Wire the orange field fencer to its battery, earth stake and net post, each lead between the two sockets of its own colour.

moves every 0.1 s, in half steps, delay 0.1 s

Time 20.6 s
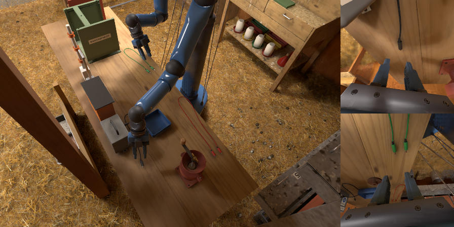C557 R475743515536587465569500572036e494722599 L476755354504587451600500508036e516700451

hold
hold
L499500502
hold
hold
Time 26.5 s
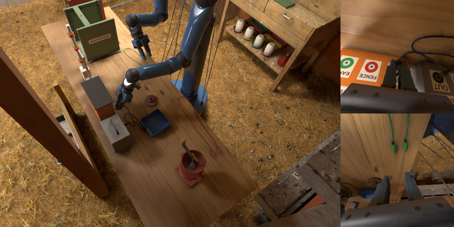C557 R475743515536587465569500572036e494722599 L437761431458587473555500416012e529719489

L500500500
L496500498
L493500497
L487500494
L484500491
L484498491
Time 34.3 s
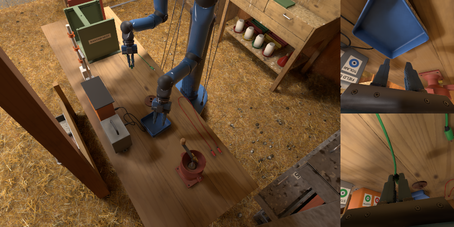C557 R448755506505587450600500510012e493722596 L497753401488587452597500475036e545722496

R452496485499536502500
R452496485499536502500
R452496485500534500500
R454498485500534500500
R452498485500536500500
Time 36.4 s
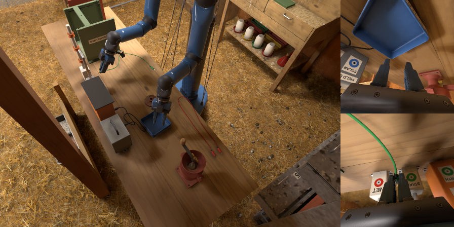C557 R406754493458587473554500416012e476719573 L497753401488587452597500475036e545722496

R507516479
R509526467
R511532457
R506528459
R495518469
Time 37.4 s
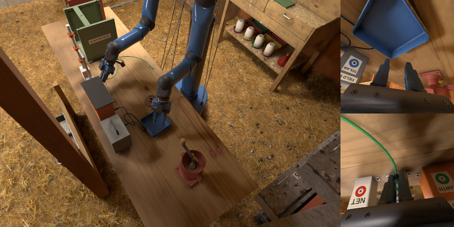C557 R406762482458587473554500416012e474716565 L497753401488587452597500475036e545722496

hold
R493500497
R486500491
R484500491
R484498488
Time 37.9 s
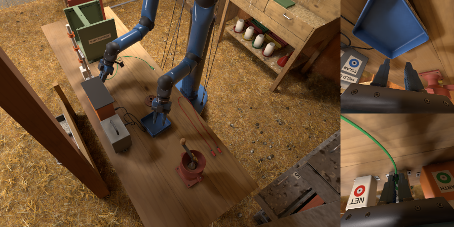C557 R405762481458587473554500416012e473716564 L497753401488587452597500475036e545722496

R482498487
R482498487
R476498485
R473498483
R478498485
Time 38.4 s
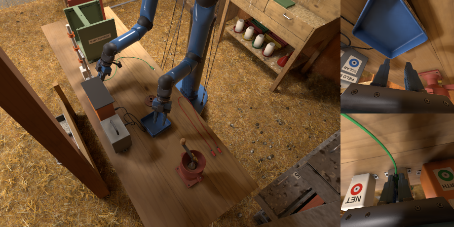C557 R402762479460588474555500416012e469714560 L497753402487587452597500475036e545722496

R478498485
hold
hold
R486498491
R493498497
R500498500
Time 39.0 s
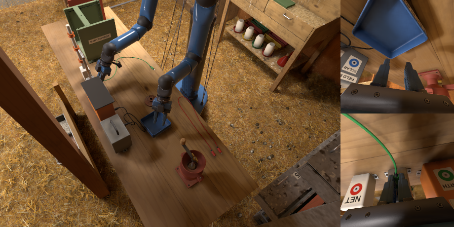C557 R402762479460588474555500416012e470714561 L497753402487587452597500475036e545722496

R505498504
R505498504
hold
hold
R505498503500500500524
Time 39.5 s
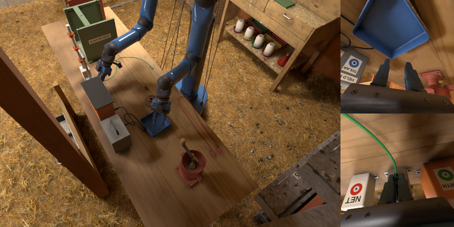C557 R402762479458587473555500416012e471715562 L496753401488587452597500475036e544722496

hold
hold
hold
hold
hold
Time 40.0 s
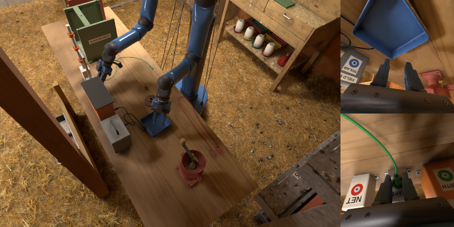C557 R403762480458587473555500416033e471715562 L497753401488587452597500475036e545722496

R500500500
hold
R505490504
R516468512500498500500
R535454520500492500500
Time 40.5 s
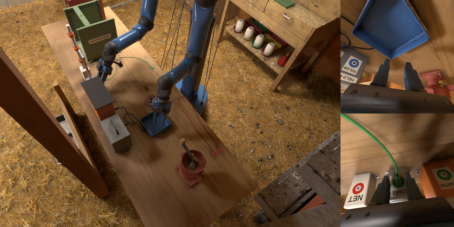C557 R404760480458587473555500416036e472715563 L497753401488587452597500475036e545722496

R552448531500484500500
R559460534500476500500
R555484530500468500500
R549502527500464500500
R547508526500464500500
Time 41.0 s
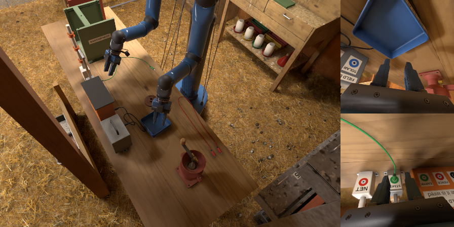C557 R418751488465586464572500430036e479719573 L497753401487587452597500475036e545722496

R548506524500466500500
R548506524500464500500
R550506525500464500500
R550506525500464500500
R550506525500464500500
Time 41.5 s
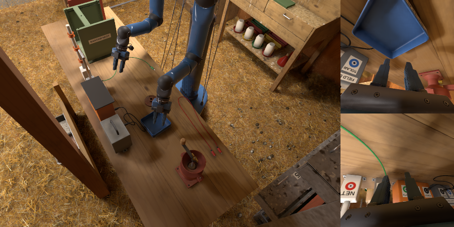C557 R432753495479586454591500458036e486722585 L497753401487587452597500475036e545722496

R549508527501466498500
R549508527501466498500
R549506527500464500500
R549506527500464500500
R549506527500466500500
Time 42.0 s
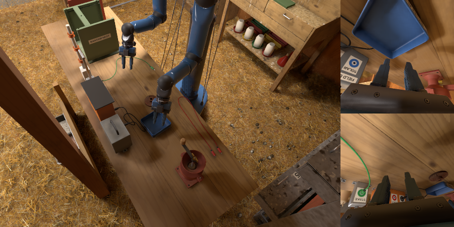C557 R447755503497586450600500495036e493722596 L497753401488587452597500475036e545722496

R551506528500466500500
R551506528500464500500
R548506529500464500500
R548506529501464498500
R548506529501464498500
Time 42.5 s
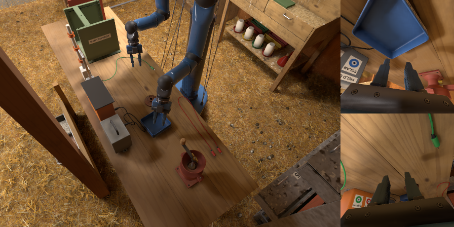C557 R461756511514586452596500529036e498721603 L497753401488587452597500475036e545722496

R550506530500466500500
R550506530500466500500
R550506530500464500500
R548506529500464500500
R548506529501466498500
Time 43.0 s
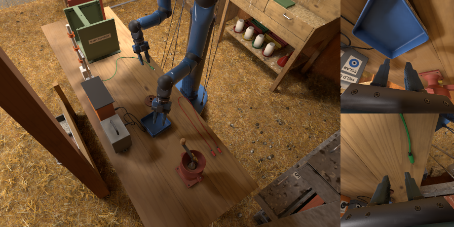C557 R473758518528586458582501557036e501720608 L497753401488587452597500475036e545722496

R539506525503472499500
R527504517500480500500
R515502511500488500500
R506500505
hold
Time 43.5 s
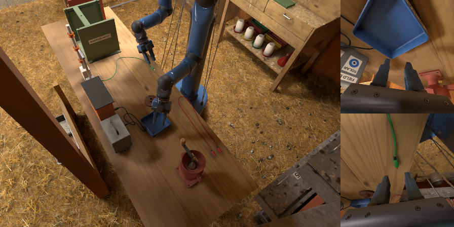C557 R481759523536587465569500572036e502719611 L497753401488587452597500475036e545722496

R500500500500500500500
hold
R500510500
R500532500500502500500
R500546500500504500500
R500552500500504500500
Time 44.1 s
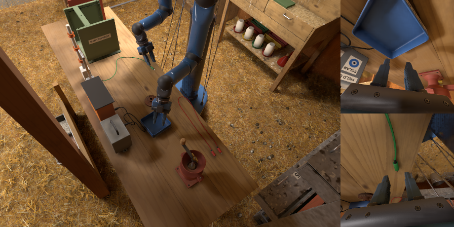C557 R481765523536587465570500571036e503719612 L497753401488587452597500475036e545722496

R500546500
R500532500
R500518500
hold
hold
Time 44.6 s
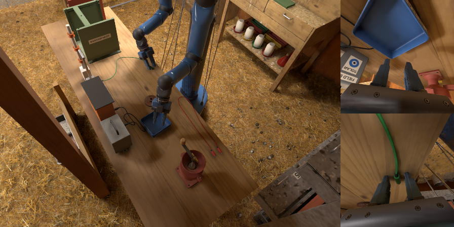C557 R481773523535587464571500570035e503719612 L497753401487587452597500475036e545722496

L500500500
hold
R500504500500500500464
hold
hold
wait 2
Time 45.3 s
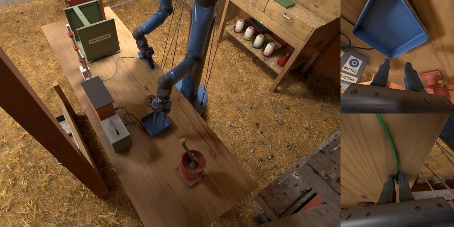C557 R481773523535586464571500571012e503719612 L497753402487587452597500475036e545722496

hold
R501490498
R501464498500502500500
R492440490500508500500
R477430478500520500500
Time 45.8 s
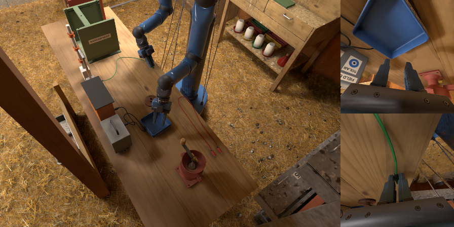C557 R481767523535587464572500569012e503719612 L497753401488587452597500475036e545722496

R465442466500530500500
R459468459500536500500
R456484458500536500500
R456490458500536500500
R456492458500538500500
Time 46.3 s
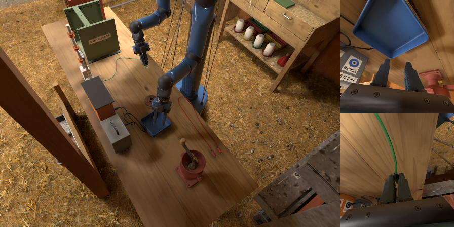C557 R471756513522587455589500545012e499720607 L497753401488587452597500475036e545722496

R457492460500538500500
R457492460499538502500
R457494460499538502500
R457496460500538500500
R455496459500536500500
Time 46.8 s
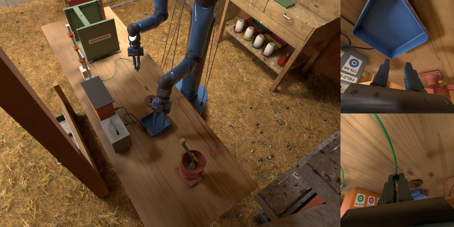C557 R458755502505587450600500509012e495722599 L497753401488587452597500475036e545722496

R455498459500536500500
R457498460500538500500
R456498462499538502500
R456496462499538502500
R458496463500538500500
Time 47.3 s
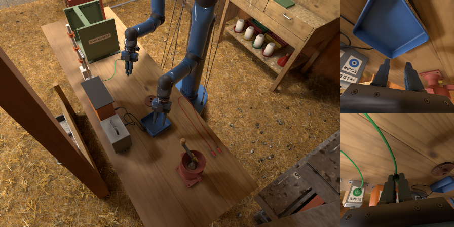C557 R446754490487587452596500474012e489722589 L497753401488587452597500475036e545722496

R458498463500536500500
R456498462500536500500
R457498465500538500500
R457498465500538500500
R458498463499536502500
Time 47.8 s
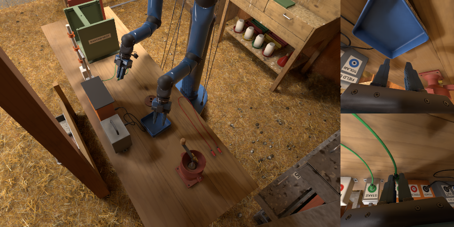C557 R432754479469587461578500438012e482720573 L497753401488587452597500475036e545722496

R459498464499536502500
R460500466500536500500
R465500471500532500500
R474498479500522500500
R485498489500512500500
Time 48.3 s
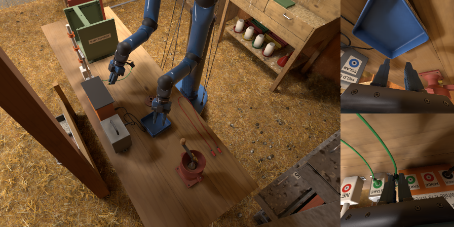C557 R422754470459587472557500418012e477715560 L497753401488587452597500475036e545722496

hold
hold
hold
hold
R504512486
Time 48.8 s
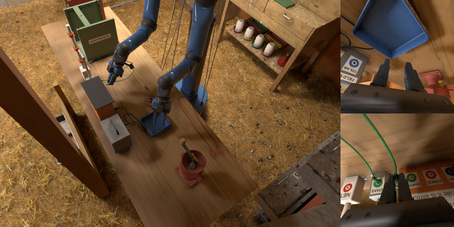C557 R422754470458587473555500416012e477715559 L497753402488587452597500475036e545722496

R507524470
R510530459
R510532454
R500522462498502499500
R490510473
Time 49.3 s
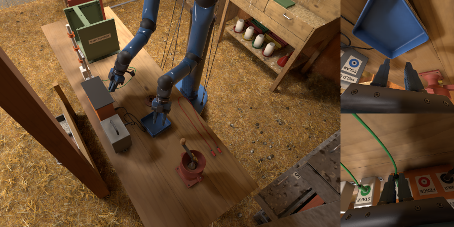C557 R423761460458587473554500416012e475711551 L497753401488587452597500475036e545722496

R491504487500500500500
hold
hold
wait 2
R500498500
R498498499
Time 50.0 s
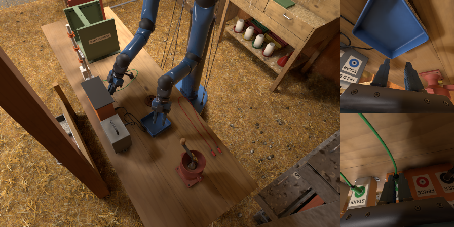C557 R422762458458587473554500416012e474710549 L497753401488587452597500475036e545722496

R495498497
R491498496
R488498492
R486498491
R484500491
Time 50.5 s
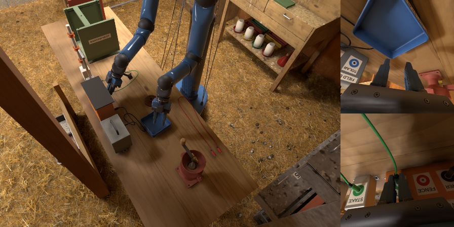C557 R420762457458587473554500416012e473709547 L497753402487587452597500475036e545722496

R482500487
R480500486
R476498485
R473498483
R478498485
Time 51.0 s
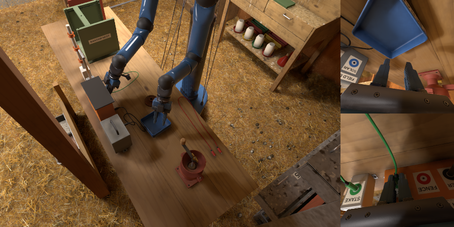C557 R418762455459588474554501416012e471706544 L497753402487587452597500475036e545722496

hold
hold
hold
R486498491
R495498497
R502498501
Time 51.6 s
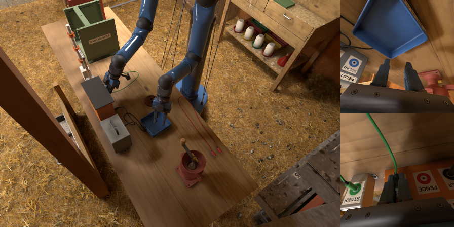C557 R418762455460588474554500416012e471706544 L497753402487587452597500475036e545722496

R505498503
R505496504
R505496504
hold
hold
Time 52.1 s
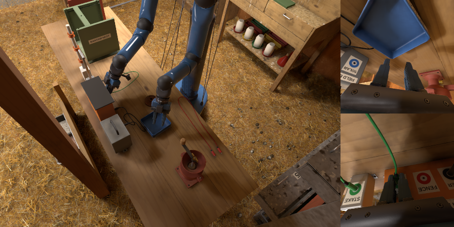C557 R418762455458587473554500416012e472707546 L496753401488587452597500475036e544722496

R506496505500500500524 L530500492500492500500
L561502482500484500500
L585504473500478500500
L600504469500474500500
L607506468498472499500
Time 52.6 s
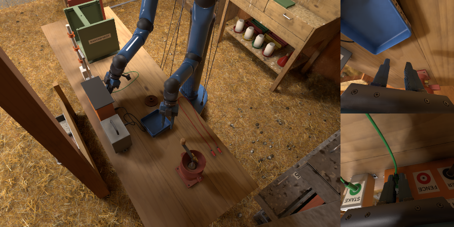C557 R418762456458587473554500416027e472708546 L514754395495587451600500491036e546722496

R502500501 L607506468498472499500
L605508467500474500500
R500498500 L604508464501474498500
R511480509 L604506466501472498500
R523460522 L605506467498472499500
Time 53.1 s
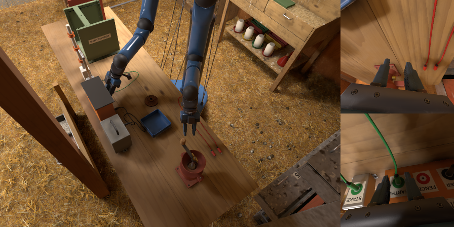C557 R419761456458587473554500416036e473708547 L540756387507587451599500514036e547722494

R533448544 L605504467498472499500
R537450568 L605504467501472498500
R532470589 L604504466501472498500
R522492600 L597506470498474499500
R519504603 L577504476498480499500
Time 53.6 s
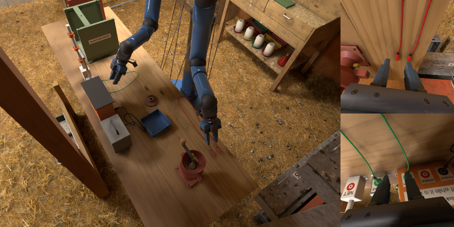C557 R428750476458586472554500416036e480717565 L572759377520587455591500541036e550720482

R518506605 L551502484501486498500
R517506607 L526500492
R518504605 L508498497500498500500
R518504605
R518506605
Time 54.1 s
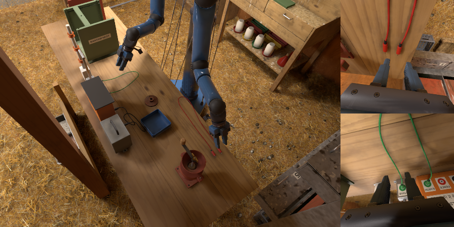C557 R433751502458586472554500416036e488722586 L579759374523587456588500547036e552719478

R519506603 L499500502
R519506603
R519504603
R519504603
R518504601
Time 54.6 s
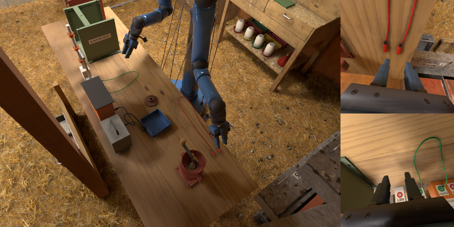C557 R439753534458587472554500416036e506717616 L579759375523587456588500547036e551719478

R517504596
R515504577
R509502553
R504502526
hold
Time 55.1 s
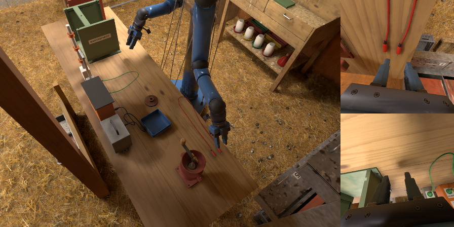C557 R442753552458586473554500416036e522710624 L579759375523587456588500547036e551719478

hold
hold
hold
hold
L503522499
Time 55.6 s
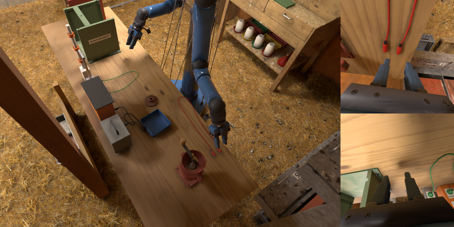C557 R442753552458587473554500416036e523709625 L579759375523587456588500547036e551719478

L503544497
L503552497
L503550497
L503540499
L500526500
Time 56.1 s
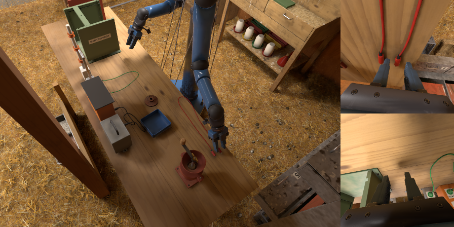C557 R442753552458587473554500416036e523709625 L580772374523587456588500547036e552719478

L500512500500498500500
hold
L500506500500500500500
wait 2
L500506500500500500464
hold
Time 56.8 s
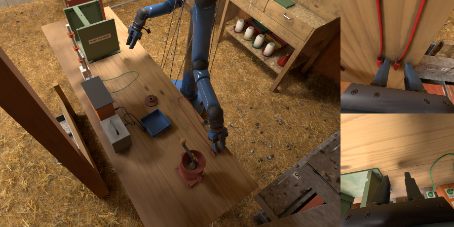C557 R442754552458587473554500416036e523709625 L580772374524586456588500548036e552719478

hold
hold
hold
L500506500
hold
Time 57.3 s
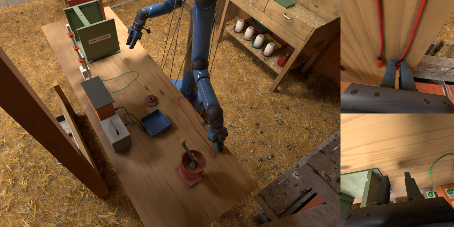C557 R442754552458587473554500416036e523709625 L580772374524586456588500548012e552719478

hold
L500502500
L498482499
L493456501502502501500
L473436512500508500500
L448432522500516500500
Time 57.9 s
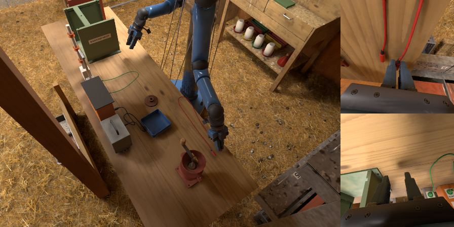C557 R442753552458587473554500416036e523709625 L578766374523587456589500547012e551719479

L424450531500524500500
L408474537502528501500
L400488540502530501500
L401490538502530501500
L401492538502530501500
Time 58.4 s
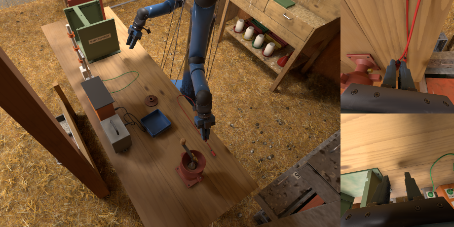C557 R442753552458587473554500416036e523709625 L553756385511587452598500521012e547721491

L400492540502530501500
L400494540502530501500
L401494538502530501500
L401496538502530501500
L402496541502530501500
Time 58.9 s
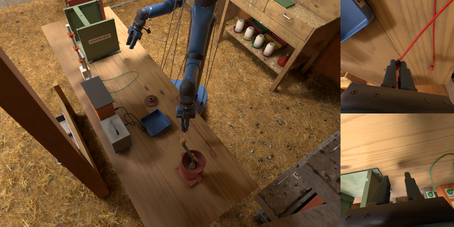C557 R442753552458587473554500416036e523709625 L528754395499588452600499496012e547722498

L401496543502530501500
L403496543502530501500
L403498543502530501500
L404498546501530503500
L403498548499530502500
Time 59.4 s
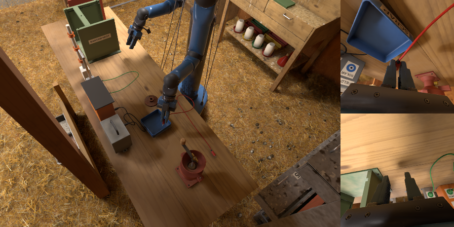C557 R442753552458587473554500416036e523709625 L499753408484588455594499465012e548722501

L405498549499530502500
L405498549499530502500
L406498551499530502500
L406500551499530502500
L406500551501530503500
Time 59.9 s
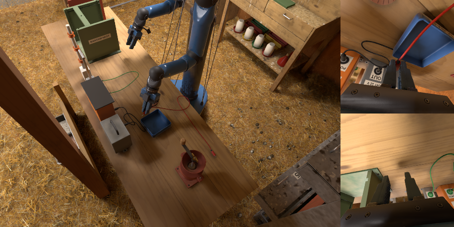C557 R442753552458587473554500416036e523709625 L472753422472587461580499441012e545722499

L406500551501530503500
L408502552499530502500
L409502550499530502500
L414502548499528502500
L432502537499522502500
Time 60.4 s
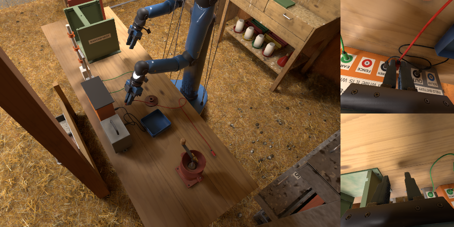C557 R442753552458587473554500416036e523709625 L449753435462587469563500422012e539721495

L455500526502516501500
L476500513502508501500
hold
hold
hold
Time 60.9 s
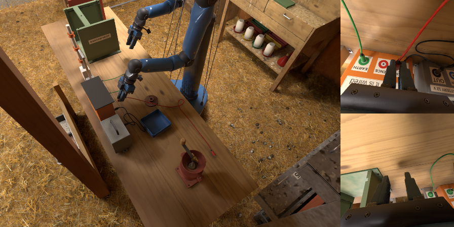C557 R442753552458587473554500416036e523709625 L441754440458587473555500416012e534721493

L490510508
L476522518
L468528523
L462530524499502502500
L466522513
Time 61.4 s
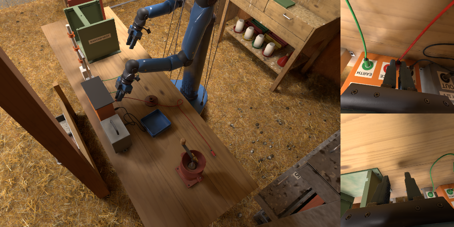C557 R442753552458587473554500416036e523709625 L435759444458587473555500416012e532720493

L473512501
L484504497500500500500
hold
hold
hold
L500500500
